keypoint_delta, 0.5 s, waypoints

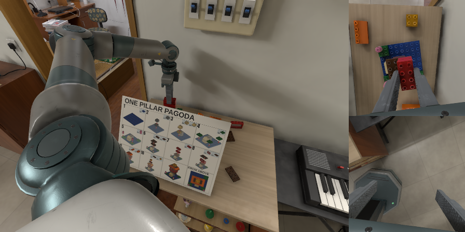R 478 370 -85, 0 100 0, 61 0 -79, 128. L -25 562 686, 0 100 0, 18 0 98, 30. Base. Head 52 45. Camera 1474, 0 71 71, 100 0 0

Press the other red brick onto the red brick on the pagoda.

R500500500500500500500500500 L498509501495501469506500528 B500500500 E500500
